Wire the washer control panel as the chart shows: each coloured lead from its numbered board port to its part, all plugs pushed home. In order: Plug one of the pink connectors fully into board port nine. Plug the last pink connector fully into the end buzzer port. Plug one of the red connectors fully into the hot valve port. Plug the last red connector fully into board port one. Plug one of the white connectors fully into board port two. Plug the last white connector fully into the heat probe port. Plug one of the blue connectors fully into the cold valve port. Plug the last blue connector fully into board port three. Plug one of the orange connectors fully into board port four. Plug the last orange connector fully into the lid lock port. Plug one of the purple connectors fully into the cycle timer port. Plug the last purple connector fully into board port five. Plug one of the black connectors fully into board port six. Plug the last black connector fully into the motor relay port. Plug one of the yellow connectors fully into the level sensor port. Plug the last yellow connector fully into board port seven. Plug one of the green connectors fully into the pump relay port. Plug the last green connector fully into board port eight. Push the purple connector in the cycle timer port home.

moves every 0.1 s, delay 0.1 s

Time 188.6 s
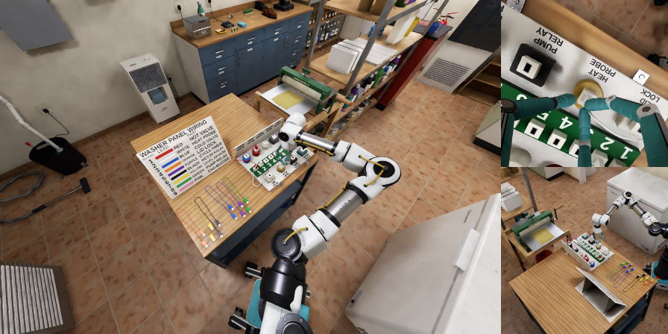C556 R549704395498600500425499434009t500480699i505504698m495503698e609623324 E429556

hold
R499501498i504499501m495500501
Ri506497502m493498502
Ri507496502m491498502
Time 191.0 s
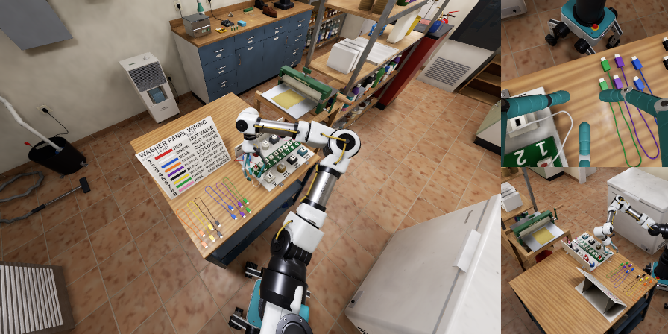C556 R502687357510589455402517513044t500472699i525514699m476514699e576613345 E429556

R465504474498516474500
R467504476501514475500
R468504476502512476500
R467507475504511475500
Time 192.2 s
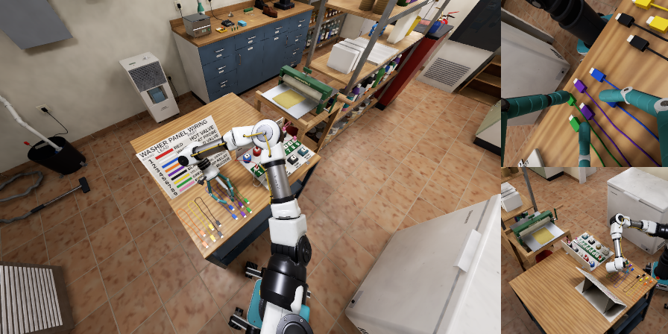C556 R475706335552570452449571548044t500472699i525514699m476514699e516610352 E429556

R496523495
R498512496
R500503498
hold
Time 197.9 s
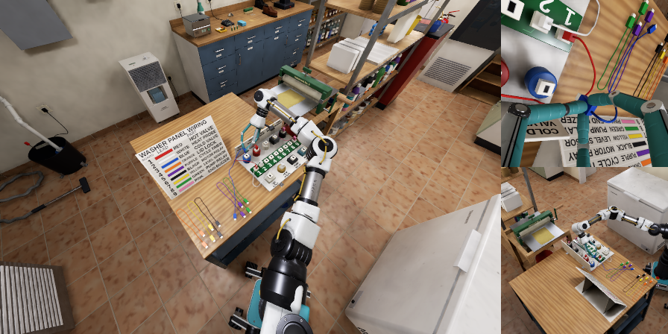C556 R495689405461582459432444452006t500497697i513504699m490504699e572633355 E429556

R503525507
hold
hold
hold
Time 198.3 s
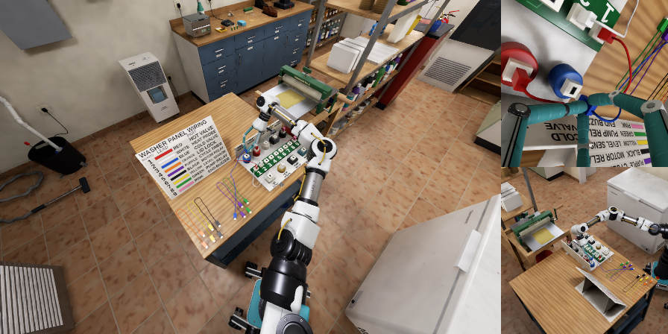C556 R496698410458583463438444445006t500497697i513504699m490504699e573636355 E429556

hold
hold
R502503500499500502500
R503508501497500504500
R502510501
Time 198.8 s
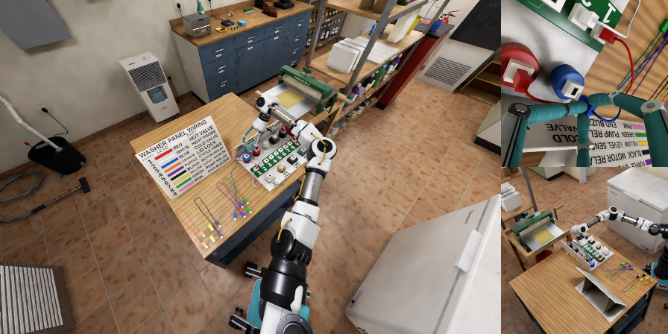C556 R496699410458583463438444445006t500497697i513504699m490504699e572636355 E429556

R501508499497500503500
R500505497
R500503497499500501500
R500503497499500502500
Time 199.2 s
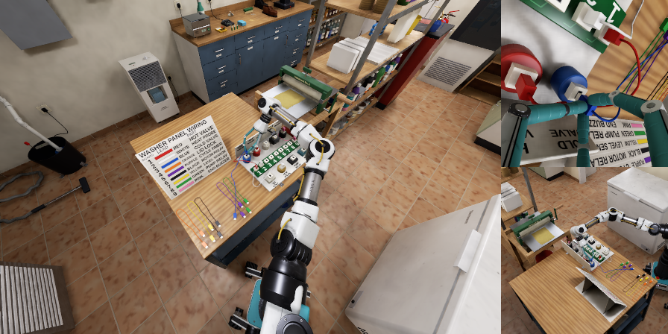C556 R497702410455580460440440447005t500498697i513504699m490504699e572637356 E429556

R500503498
hold
hold
hold
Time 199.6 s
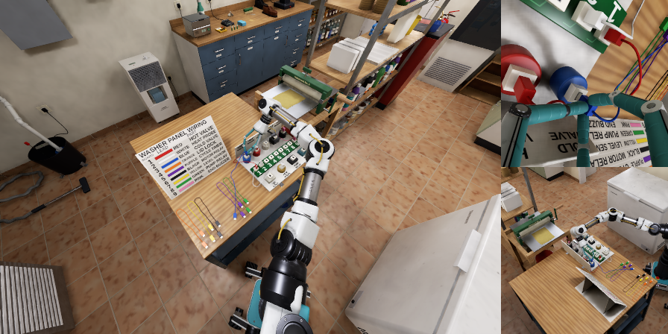C556 R496703410454579459441439448005t500499697i513504699m489504699e571638356 E429556

Rt500491504i480492493m520490492
Rt500489504i488495496m512494496
Rt500489504
Rt500490502i488498496m512498496
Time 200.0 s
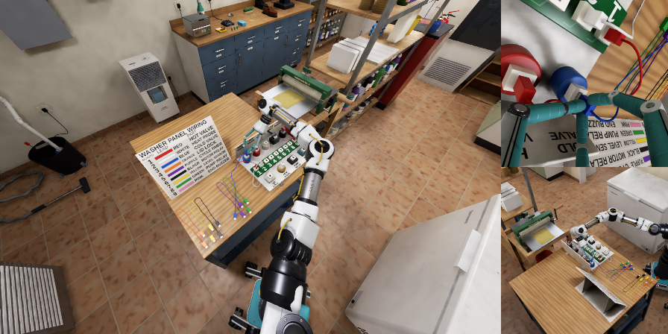C556 R496703410454579459441438448008t500493699i513502699m489502699e571638356 E429556

Rt500495501
Rt500501499
hold
hold
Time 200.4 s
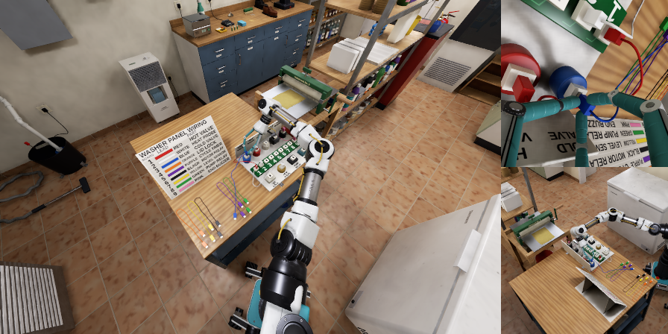C556 R496703410454579460441439448012t500487701i513502699m489502699e571638356 E429556

hold
R501501498t500501500
R500501497
R499501497
hold
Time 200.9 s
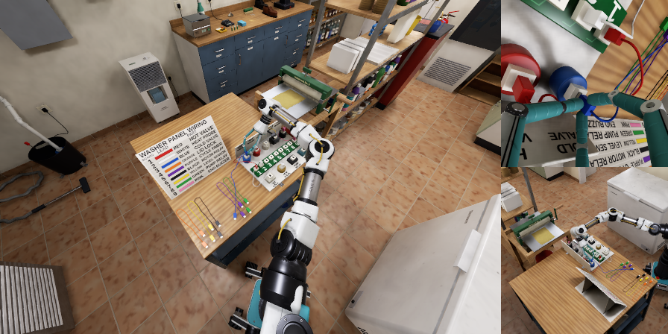C556 R496703410454579460441439448009t500492699i513503699m489503699e571638356 E429556

Rt500499501m512497496
Rt500498501
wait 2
Rt500501499i475491489m523492490
Ri474491489m524492489
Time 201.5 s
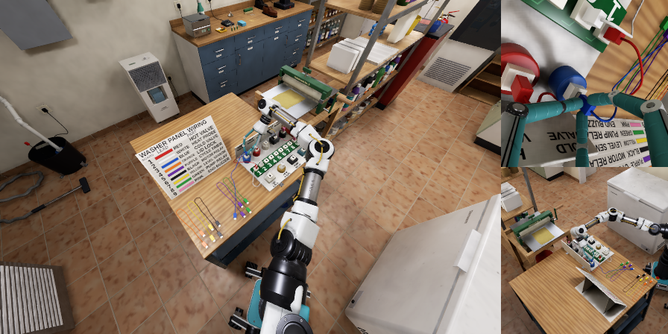C556 R496703410454579460441439448010t500491700i513503699m489502699e571638356 E429556

hold
Rt500502499i476493491
Rm523494491
Rt500503499
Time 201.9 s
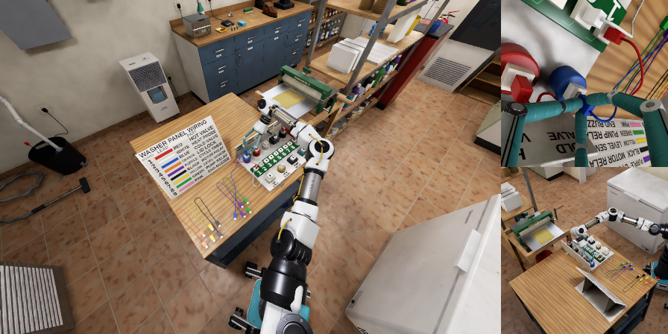C556 R496703410454579460441439448009t500491699i512501698m489501698e571638356 E429556

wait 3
R501501498501500499500
R502501497502500498500
R502502497502500497500
R501504497
R500506498
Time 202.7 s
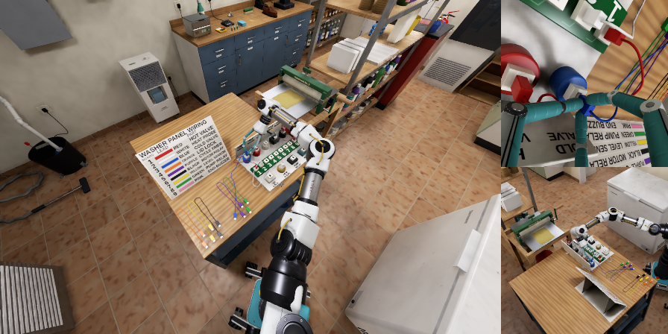C556 R496703410455580460440440447008t500491699i512501698m489501698e572637356 E429556

R500507498
hold
hold
hold
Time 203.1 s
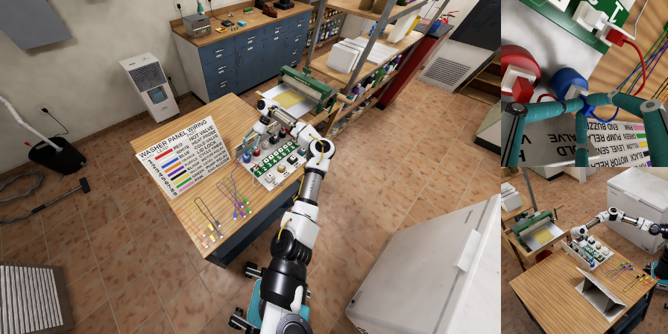C556 R496704410456581461439441446008t500492699i512502698m489502698e572637356 E429556

hold
R501502498
R501500498
R501499498
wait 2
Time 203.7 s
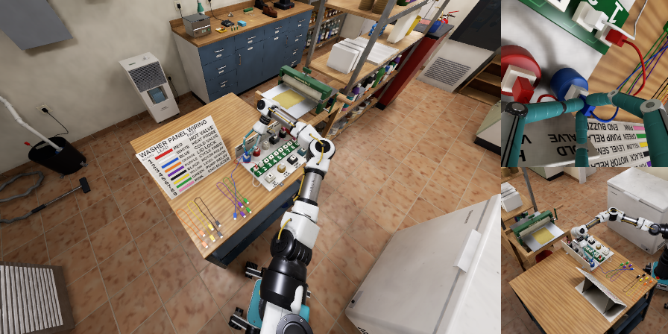C556 R496703410456581461439441446008t500492699i512502698m489501698e572637356 E429556

hold
Rt500487499i512507500m488507500
Rt500489498i513507499m487508499
Rt500488498i512507498m488507498
Rt500493501i506505500m494505500
Rt500496503i497502502m502501502
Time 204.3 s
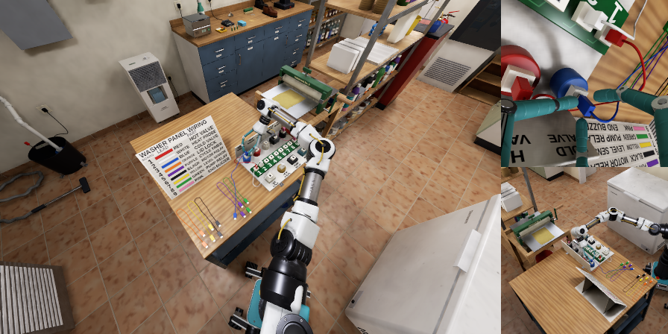C556 R496704410456581461439441446030t500484696i523508697m478508697e572637356 E429556

Rt500498503i494501503m505500503
Ri494499502
Ri496499501m504500501
hold
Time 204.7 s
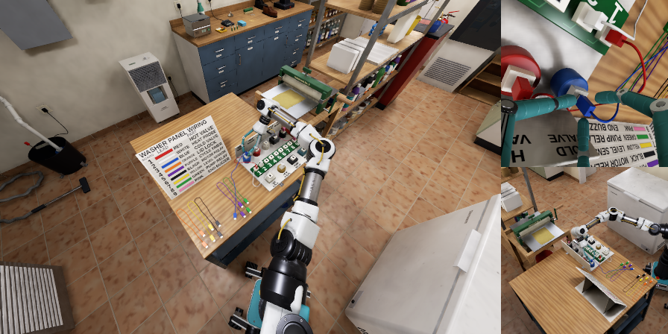C556 R496704410456581461439442446028t500482699i519510699m481509700e572637356 E429556

Ri499500500
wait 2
R500496498502500497500
R500492498506500494500t500498501
R500488497510500489500t500497501
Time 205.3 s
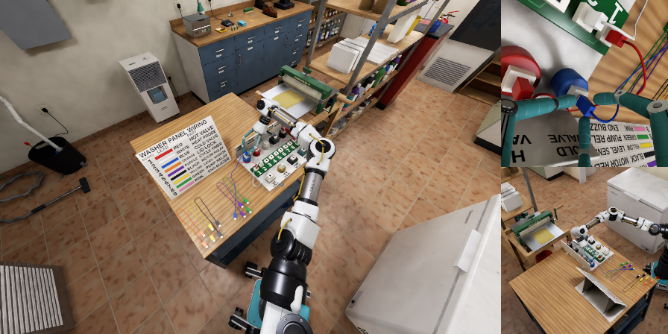C556 R496704410457582462439442446026t500482699i517509699m483510700e572637356 E429556

R499485496514500485500
R496485494519500478500t500499500
R493486492524500473500t500501500
R491487491525500472500
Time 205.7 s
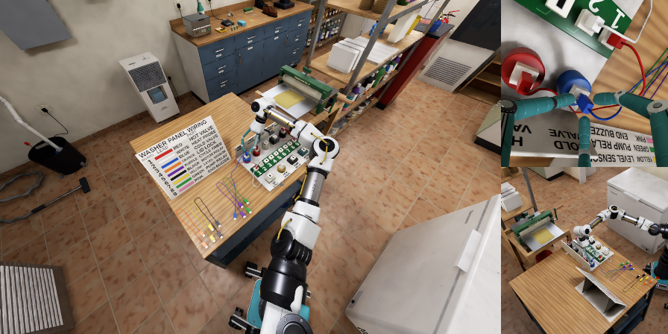C556 R497701410470592473431460440028t500479700i517509699m483510700e573632354 E429556

R492489492522500477500e487485501
R495492495514500485500
hold
hold
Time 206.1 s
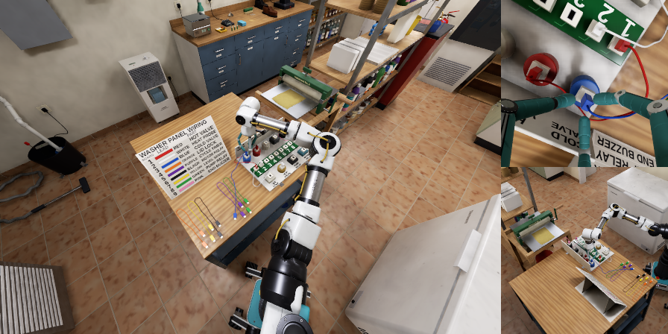C556 R496698409496600497425495434027t500480700i517510699m483510700e572626353 E429556

hold
hold
hold
Ri496498501m505497500
hold
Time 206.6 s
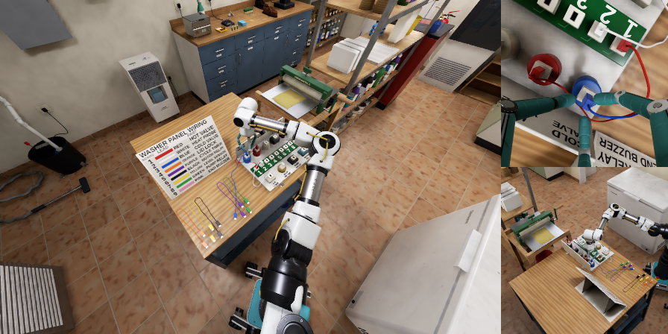C556 R496698409499600498425498434027t500480700i517509699m483510700e571625353 E429556

Ri495498501m505497500
R501499498501500500500i494497500m506497500
Ri494497499
hold
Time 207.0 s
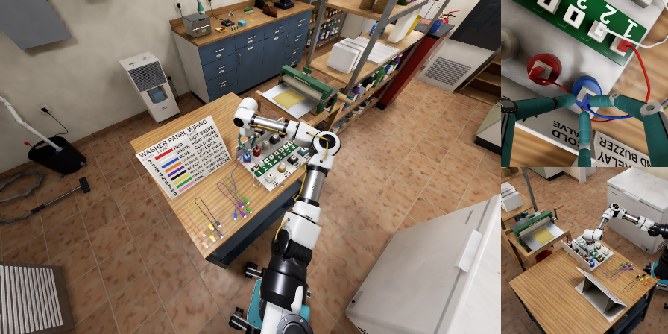C556 R496698409499600499425498434016t500480700i511506700m490506700e571625353 E429556

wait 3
R501499498
R501500498
R501502498
R501504498
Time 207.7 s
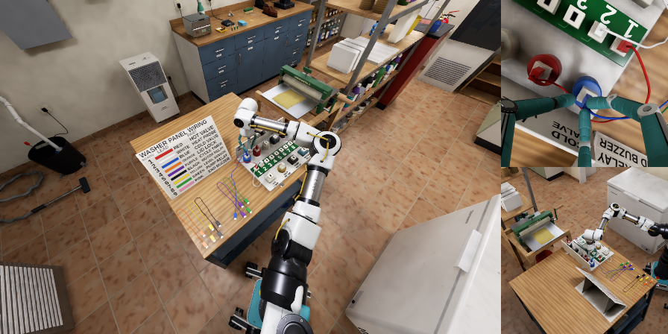C556 R496698409499600499425498434013t500480700i508505700m492505700e571625353 E429556

R501507499
R501509499
R501512499
R501515500i500500501m498501501
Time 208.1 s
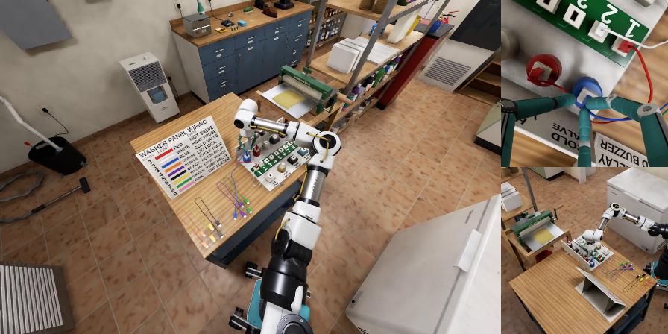C556 R496699410498600500425499434011t500480700i507504699m494504699e571625353 E429556

R500515500m497502502
Ri500500502m496502503
R500507499i499500502
R500502499
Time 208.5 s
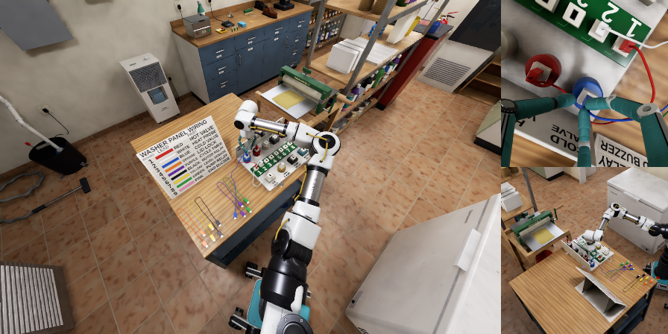C556 R496701411498600500425498434010t500480700i506504698m493503698e571626355 E429556

R500501499
hold
Ri503501500m499502500
Ri504501500
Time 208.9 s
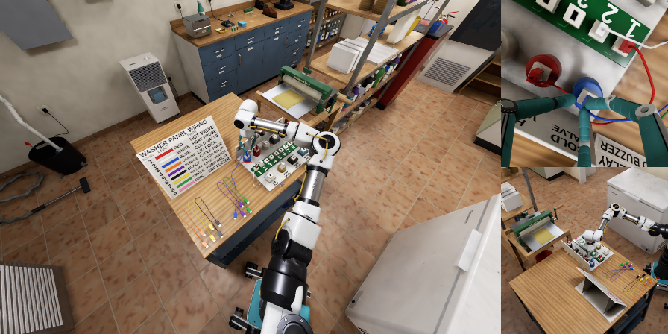C556 R496700411498600499425498434011t500480700i506504700m493504700e571626354 E429556

Ri505501500m498502499
Ri505501501m497502500
R501496498i511506501m487507501
R500485498t500494499i519511501m481510501
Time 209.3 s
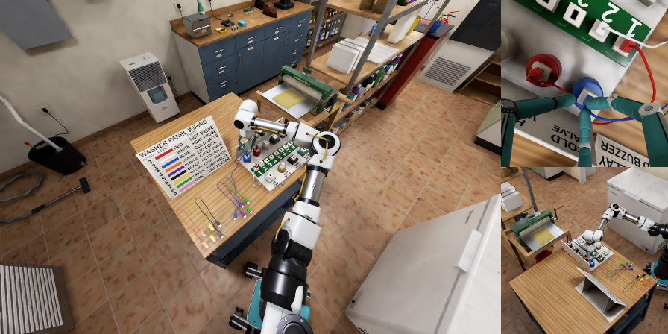C556 R496700410499600499425498434013t500480700i508505698m492505698e571626354 E429556

R499471492499502500500t500492500i522513501m477512501
R497455480498506501500t500493500i510506500m491505500
R495453465496515503500i501500500m500501500
R493459451492526505500i496498500m504498500
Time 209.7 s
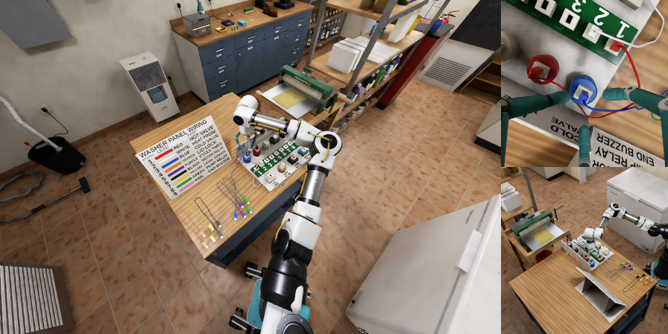C556 R496692407498600498423497436050t500472700i529516699m471516699e572624352 E429556

R492474445488535505500m503498500e514480485
R492487445485541504500
R492497448482543501500
R492503450480543499500
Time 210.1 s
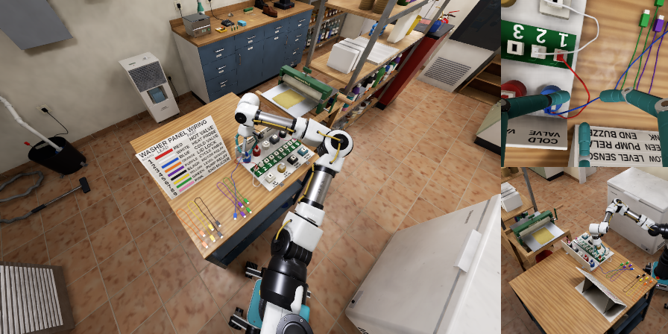C556 R493684390491599488406488470044t500472700i525515699m475514699e576617347 E429556

R492505451479543496500
R492505452478542493500
R492505452478541490500e494486495
R491505452478540487500e490485497
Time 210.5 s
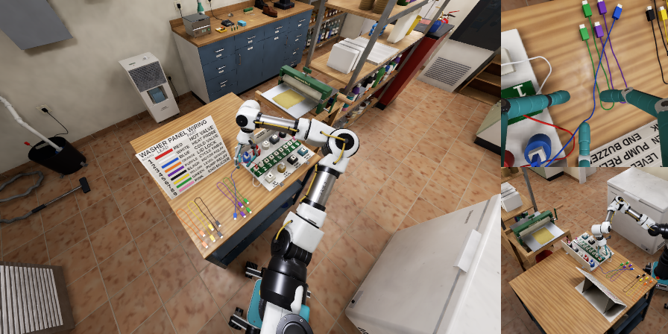C556 R490685374486595472402491518044t500472700i525515699m475514699e578613344 E429556

R491505453478539484500e486485499
R491505453478538481500e483489503
R491505454478536478500e486503510
R490506454478535476500e488516516
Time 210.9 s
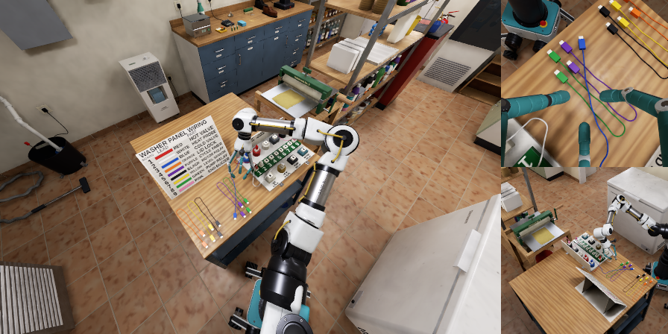C556 R487687358487589456419516557044t500472700i525515699m475514699e575607343 E429556

R490505454479533473500e489526520
R491506455481531470500e487527521
R490508455482529468500e485529522
R490513455484527466500e480525521
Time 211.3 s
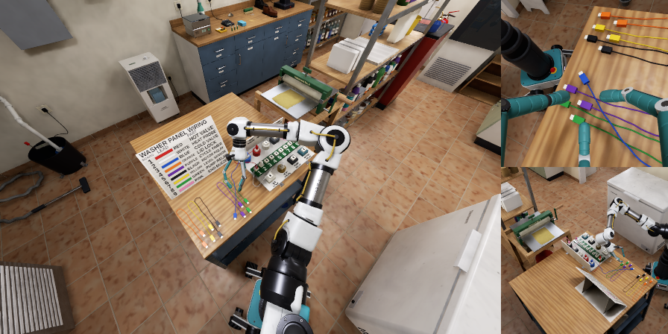C556 R484689343494580441453550573044t500472700i525515699m475514699e572612347 E429556

R491524457487523470500e478522519
R492537463491517476500
R494548470495511485500
R497553478497506492500
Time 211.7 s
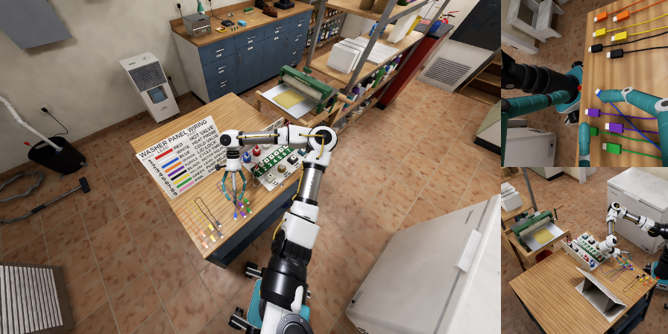C556 R482696329503572431490569572044t500472700i525515699m475514699e566618353 E429556

R498551483
R499546487
R499534490
R500520494
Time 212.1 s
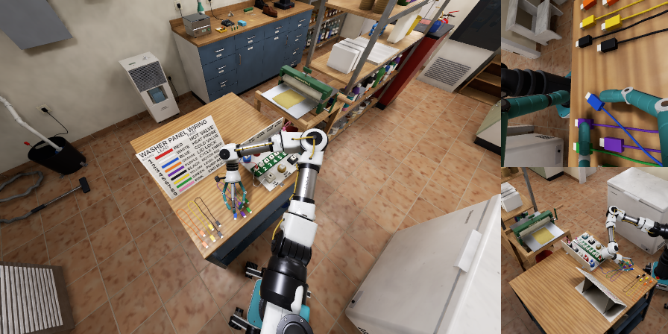C556 R481712324504570429496571570044t500472700i525515699m475514699e562625357 E429556

hold
hold
hold
hold
R501504497t500503500i498499500m502499500
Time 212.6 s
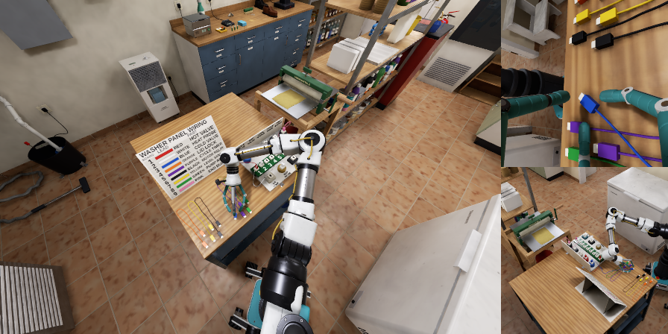C556 R481716323504570429496571570044t500472700i525515699m475514699e561628358 E429556

R502510494t500505500i496497500m504498500
R502514492t500505500m504498500
R502513493t500505500i496498500m504498500
R501508495t500501500i499500500m501500500
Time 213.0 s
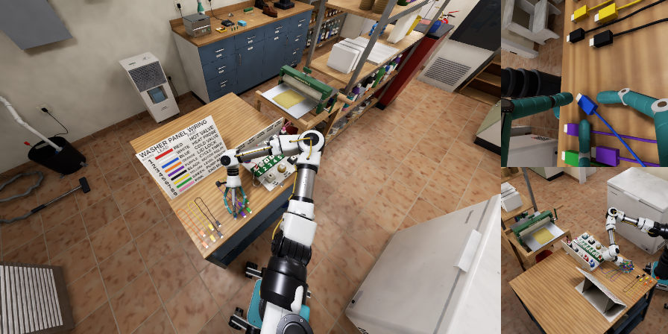C556 R481719322504570429496571570034t500477700i521512699m479512699e561628358 E429556

R501504496t500506498i493496498m506497498
Rt500511497i487494497m513495497
Rt500515495i481491494m518492494
Rt500512497i485492495m516494496
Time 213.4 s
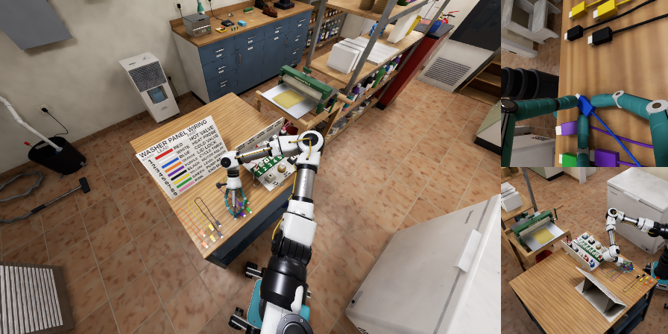C556 R482721321504571429496571571015t500487697i513506697m487505697e561629358 E429556

Rt500490503i506506503m494507503
Rt500485505i508508503m492510504
Rt500496502i498502500m501504501
R501501499t500510498i489496497m509498498
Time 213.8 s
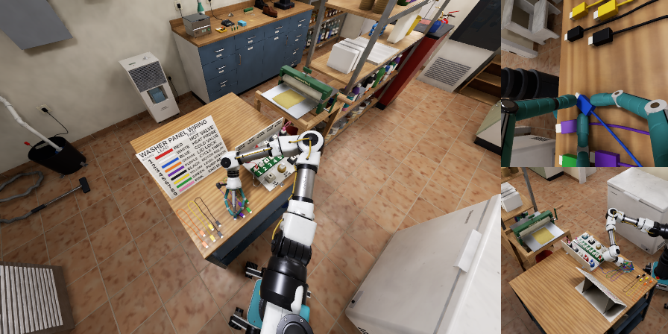C556 R481721321504571429496571570022t500480699i515507699m486506698e561629358 E429556

Rt500517495i482491494m516493495
R500501499t500513496i483491494m517493494
Rt500509497i482492494m518494494
hold
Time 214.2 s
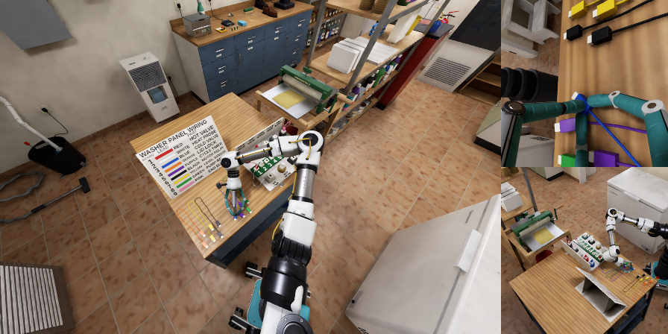C556 R482721321504571429496571570007t500494696i512504698m488502697e561629358 E429556

hold
hold
Rt500507498
Ri482493493
Rm519494494
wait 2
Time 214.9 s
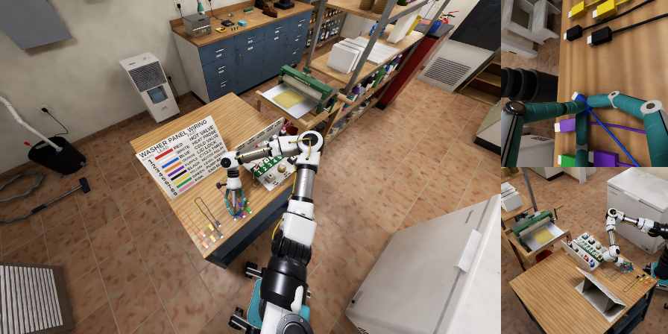C556 R481721321504570429496571570007t500495696i511504698m488502698e561630358 E429556

R501490499
R501478500501500502500
R502460506501496508500t500507498i481492493m519494493
R504445513502490516500
